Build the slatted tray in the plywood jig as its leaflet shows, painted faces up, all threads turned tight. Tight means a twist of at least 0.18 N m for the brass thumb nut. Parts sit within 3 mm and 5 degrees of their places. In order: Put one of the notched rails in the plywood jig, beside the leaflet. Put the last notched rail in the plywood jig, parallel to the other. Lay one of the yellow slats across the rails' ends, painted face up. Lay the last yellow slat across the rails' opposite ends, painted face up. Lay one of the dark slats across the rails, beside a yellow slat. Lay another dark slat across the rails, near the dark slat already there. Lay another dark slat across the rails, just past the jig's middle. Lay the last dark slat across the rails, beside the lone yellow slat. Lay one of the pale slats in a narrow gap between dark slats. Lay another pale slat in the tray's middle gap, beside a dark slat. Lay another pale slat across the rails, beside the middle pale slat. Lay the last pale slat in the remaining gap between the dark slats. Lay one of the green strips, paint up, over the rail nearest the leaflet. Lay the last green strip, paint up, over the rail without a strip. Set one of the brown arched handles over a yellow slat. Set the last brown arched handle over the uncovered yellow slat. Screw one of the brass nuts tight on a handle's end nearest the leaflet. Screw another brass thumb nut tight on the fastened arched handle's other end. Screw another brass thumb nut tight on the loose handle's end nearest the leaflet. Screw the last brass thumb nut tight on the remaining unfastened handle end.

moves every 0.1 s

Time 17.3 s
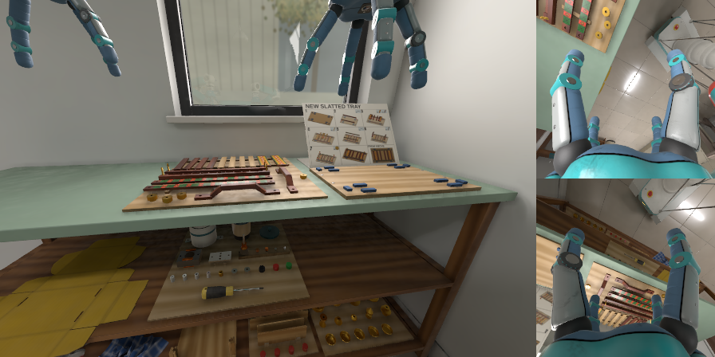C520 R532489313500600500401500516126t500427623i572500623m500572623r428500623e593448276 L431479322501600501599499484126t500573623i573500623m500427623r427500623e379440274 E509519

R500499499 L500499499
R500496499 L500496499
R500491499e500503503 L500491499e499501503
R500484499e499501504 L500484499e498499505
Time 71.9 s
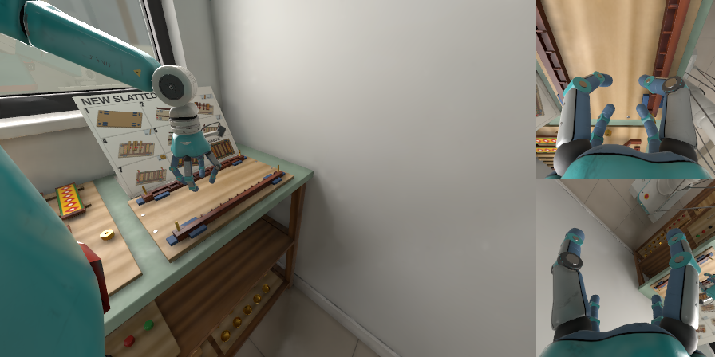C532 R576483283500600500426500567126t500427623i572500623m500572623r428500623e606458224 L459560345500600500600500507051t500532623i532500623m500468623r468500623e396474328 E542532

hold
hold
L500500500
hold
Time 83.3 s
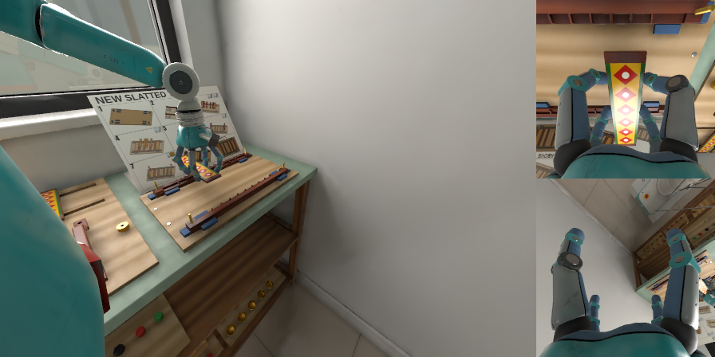C532 R576483283500600500426500567126t500427623i572500623m500572623r428500623e606458224 L458558355500600500505500400060t500537623i537500622m500463623r463500623e398475328 E542532

L500499500i487497497m497518495r518497495
L503498502i487497497m497518495r517497495
L509498506i487497497m497518495r517497495
L518499513i487497497m497518495r518497495
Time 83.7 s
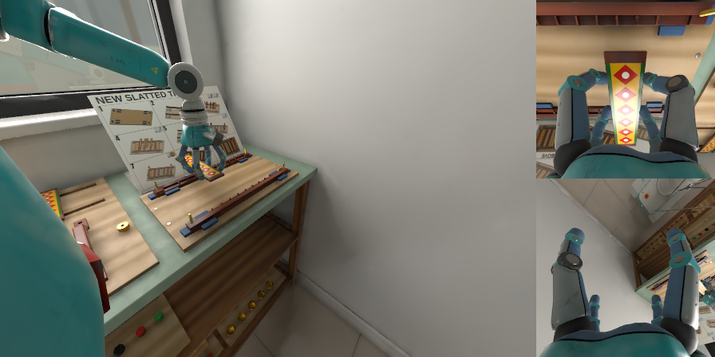C532 R576483283500600500426500567126t500427623i572500623m500572623r428500623e606458224 L461558357500600500505500400060t500537623i537500622m500463623r463500623e399477329 E542532

L526499520i487497497m496518495r517497495
L535499528i487497497m496518495r517497495
L543499534i487497497m496518495r517497495
L549500537i487497497m496518495r517497495
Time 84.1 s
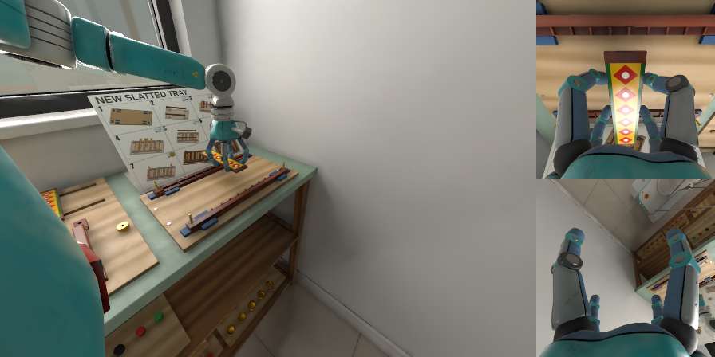C532 R576483283500600500426500567126t500427623i572500623m500572623r428500623e606458224 L477558370500600500505500400060t500537623i537500622m500463623r463500623e412486335 E542532

L550501538i487496497m496518495r517497495
L548504537i487496497m496518495r517497495
L544509534i487496497m496518495r517496495
L533517525i487496497m496518495r517496495
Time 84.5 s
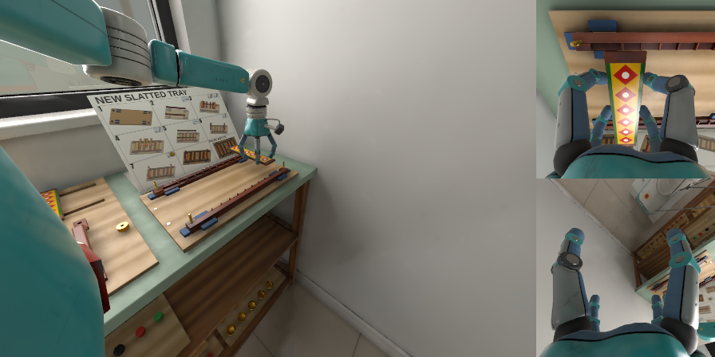C532 R576483283500600500426500567126t500427623i572500623m500572623r428500623e606458224 L497561385500600499505499400060t500537623i537500622m500463623r463500623e439494340 E542532

L520522515i488496497m496518495r517496495
L508520507i488496497m496518495r517496495
L501513502i488496497m496518495r517496495
L499506500i488496497m496518495r517496495
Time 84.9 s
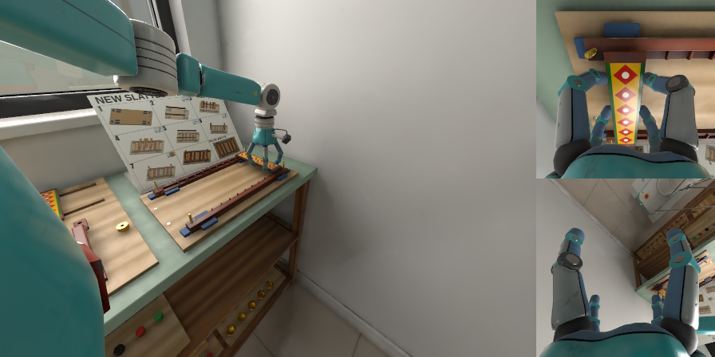C532 R576483283500600500426500567126t500427623i572500623m500572623r428500623e606458224 L501569388500600500505500400060t500537623i537500622m500463623r463500623e451498339 E542532

Li488496497m496518495r517496495
Li488496497m496518495r517496495
Li488496497m496518495r517496495
Li488496498m496518495r517496496
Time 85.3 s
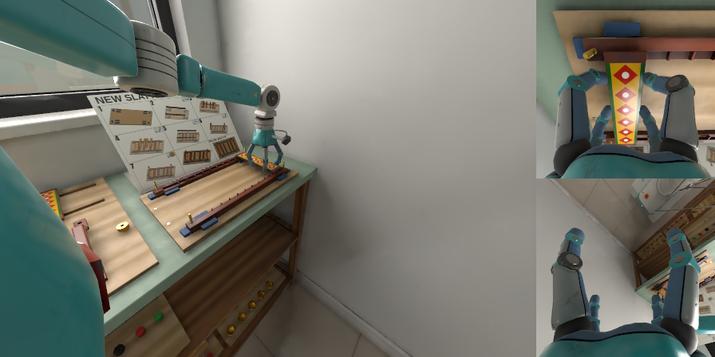C532 R576483283500600500426500567126t500427623i572500623m500572623r428500623e606458224 L501570388500600500505500400060t500537623i537500622m500463623r463500623e451498339 E542532

Li488496498m496518495r517496496
Li488496498m496518495r517496496
L500498500t500493498i488496497m496518495r518496495
Li488496497m496518495r518496495
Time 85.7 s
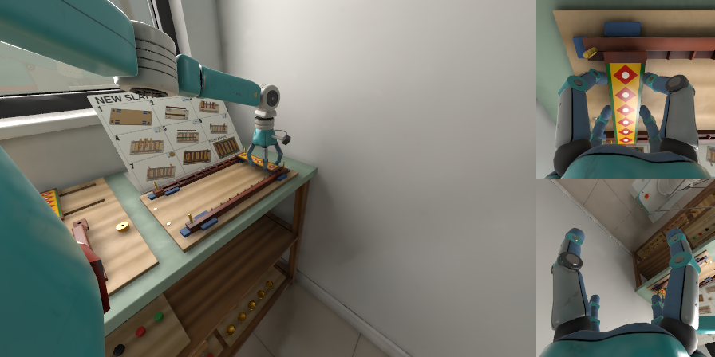C532 R576483283500600500426500567126t500427623i572500623m500572623r428500623e606458224 L501569388500600500506500400060t500537623i537500623m500463623r463500623e451498339 E542532

Li488496497m496518495r518496495
Li488496498m496518495r517496496
Li488496498m495518495r517496496
L499499500i488496498m495518495r517496496
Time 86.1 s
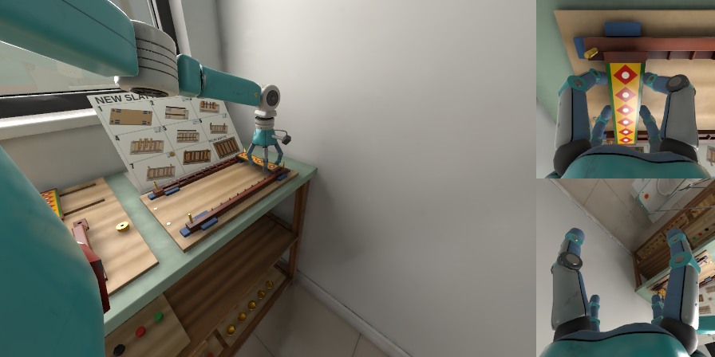C532 R576483283500600500426500567126t500427623i572500623m500572623r428500623e606458224 L501569388500600500505500400060t500537623i537500623m500463623r463500623e451498339 E542532

L497501500501500501500i488496497m495518494r518496495
L497502500i488496497m495518494r518496495
L498504500i488496498m495518495r517496496
L499504500i489496497m495517495r517496495
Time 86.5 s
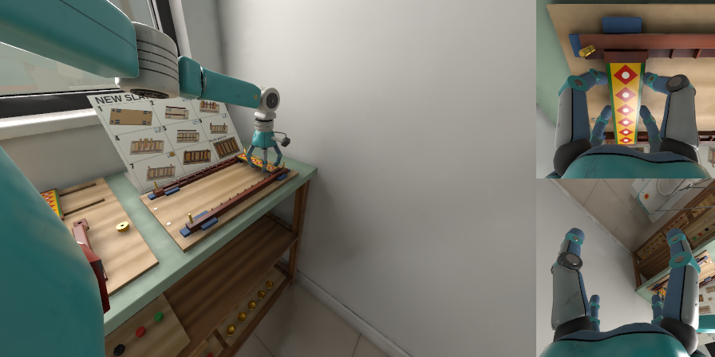C532 R576483283500600500426500567126t500427623i572500623m500572623r428500623e606458224 L501571389499600501505501400060t500537623i537500623m500464622r463500623e451499338 E542532

L500502500i489496497m495517495r517496495
Li489496497m495517495r517496495
L499498498i489496498m495517496r517496496
L499499497i489496498m495517495r517496496
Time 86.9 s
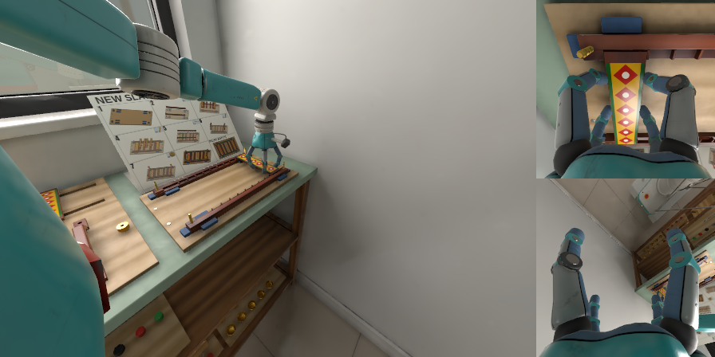C532 R576483283500600500426500567126t500427623i572500623m500572623r428500623e606458224 L500572389499600501505501400060t500537622i537500622m500464622r463500623e452499338 E542532

L500499497i489496498m495517495r517496496
L501499498499500499500i489496498m495518495r517496496
L502498499i489496498m495518495r518496495
L501498500i489495498m495518495r518496495
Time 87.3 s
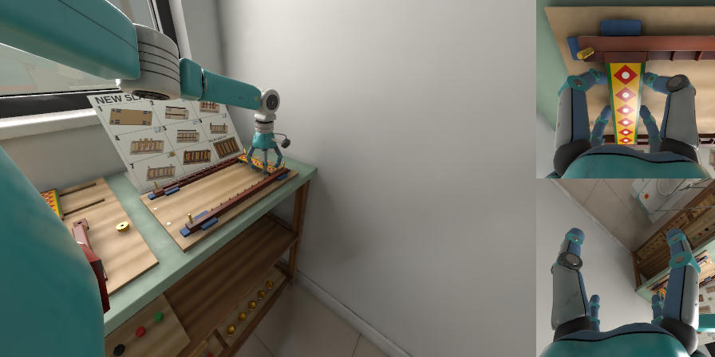C532 R576483283500600500426500567126t500427623i572500623m500572623r428500623e606458224 L501572388500600500505500400060t500537622i537500622m500464622r463500623e452499338 E542532

L500499499i489495498m495518495r517496496
L499499498i489495498m495518495r517496496
L499500499i489495498m495518495r517496496
L499500500i489495498m495518495r518496495
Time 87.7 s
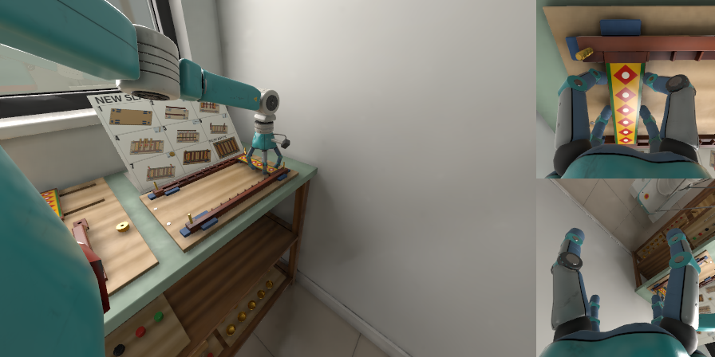C532 R576483283500600500426500567126t500427623i572500623m500572623r428500623e606458224 L501573388500600500505500400060t500537622i538500622m500464622r463500623e452499338 E542532

Li489495498m495518495r518495495
Li489495498m495518495r517495496
Li489495498m495517495r517495496
Li489495498m495517495r517495496
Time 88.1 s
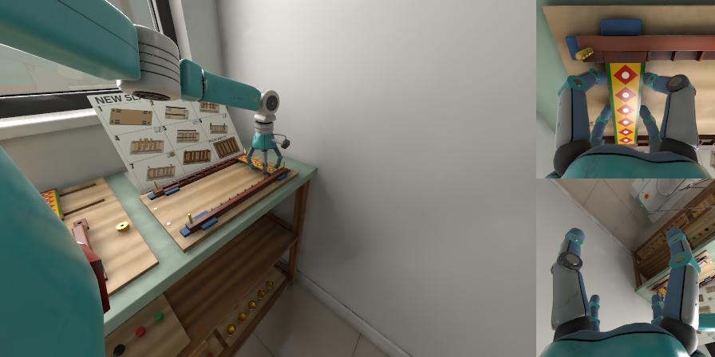C532 R576483283500600500426500567126t500427623i572500623m500572623r428500623e606458224 L501573388500600500505500400060t500537622i538500623m500464622r463500623e452499338 E542532

Lt500496500i493497499m497511498r511497498
Lt500499500i499500500m499502500r502500500
Lt500501500i501500500m500499500r499500500
Lt500502500i502500500m500498500r498500500
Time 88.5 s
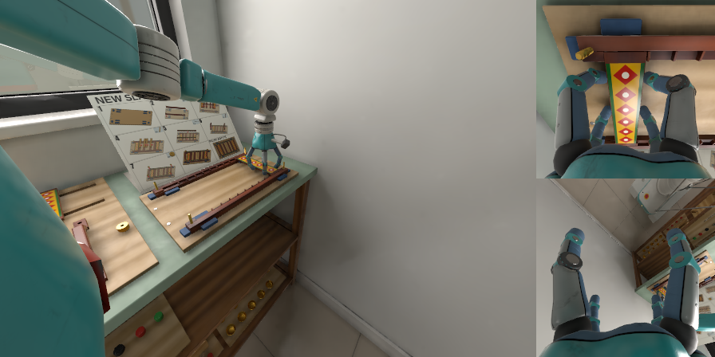C532 R576483283500600500426500567126t500427623i572500623m500572623r428500623e606458224 L501573388500600500505500400064t500538623i539500623m500462623r461500623e452499338 E542532

Lt500504500i503500500m500497500r497500500
Lt500505500i505500500m500495500r495500500
Lt500505500i505500500m500494500r494500500
Lt500503500i503500500m500496500r496500500
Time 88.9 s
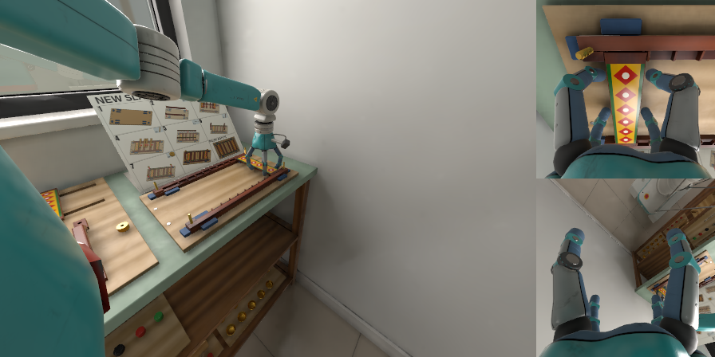C532 R576483283500600500426500567126t500427623i572500623m500572623r428500623e606458224 L501573388500600500505500400074t500544623i544500623m500456623r456500623e452499338 E542532

L500499499
hold
L500497499
L499493500
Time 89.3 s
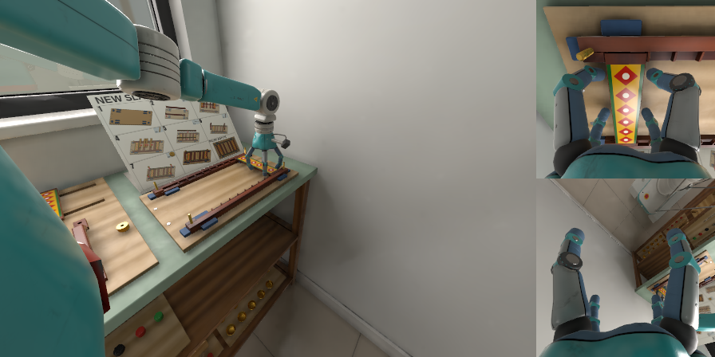C532 R576483283500600500426500567126t500427623i572500623m500572623r428500623e606458224 L501573388500600500505500400075t500544623i544500623m500456623r455500623e452499338 E542532

L499486500
L498478499
L492472498
L479473495
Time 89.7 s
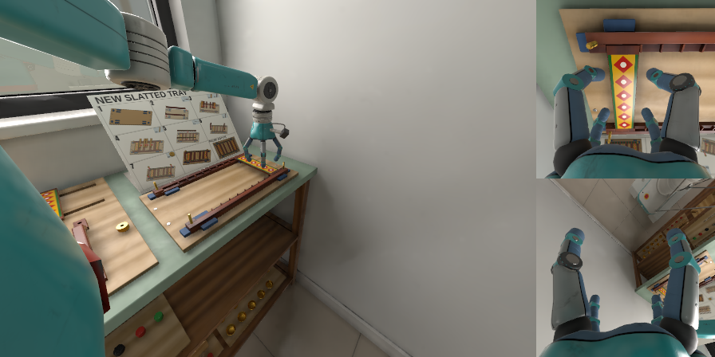C532 R576483283500600500426500567126t500427623i572500623m500572623r428500623e606458224 L499563388500600500505500400075t500544623i544500623m500456623r455500623e447495340 E542532

L469480492
L466489491
L472496492
L481498495
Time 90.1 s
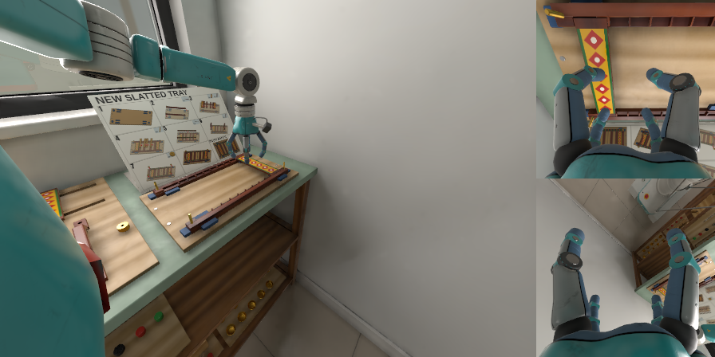C532 R576483283500600500426500567126t500427623i572500623m500572623r428500623e606458224 L486560385500600500505500400075t500544623i544500623m500456623r455500623e432492340 E542532

L489498497
hold
L498499499
hold
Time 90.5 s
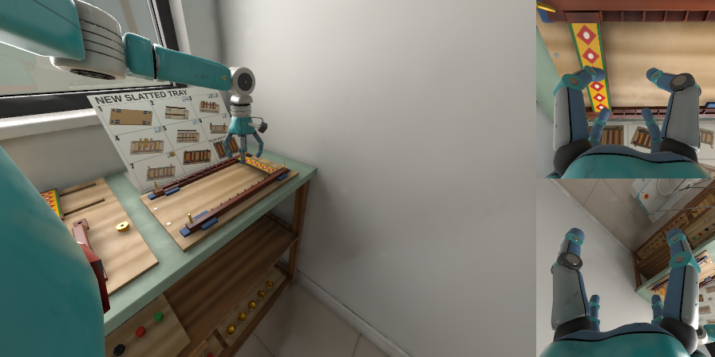C532 R576483283500600500426500567126t500427623i572500623m500572623r428500623e606458224 L484559384500600500505500400075t500544623i544500623m500456623r455500623e429491340 E542532

hold
B498500500
B490500500
B478500500
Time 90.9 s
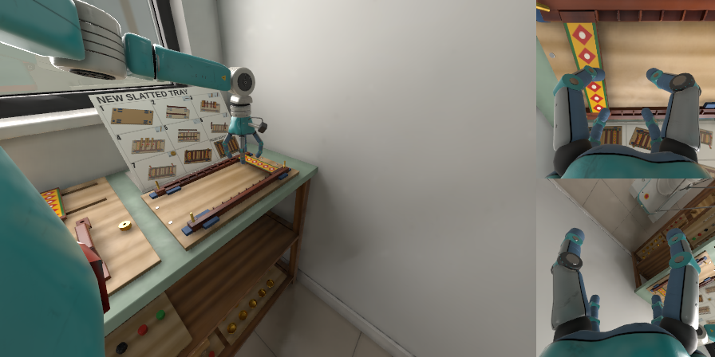C532 R576484283500600500426500567126t500427623i572500623m500572623r428500623e606458224 L484560384500600500505500400075t500544623i544500623m500456623r455500623e429491340 E542532

B466500500
B455500500
B446500500
B440500500
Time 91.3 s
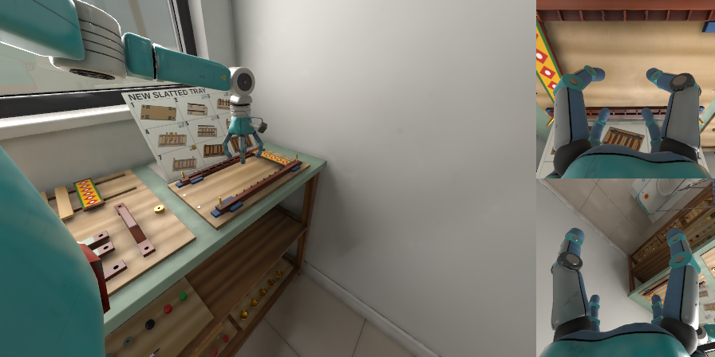C532 R576483283500600500426500567126t500427623i572500623m500572623r428500623e608458226 L484560384500600500505500400075t500544623i544500623m500456623r455500623e430491342 E542532

B437500500
B437500500
B441500499
B448500499
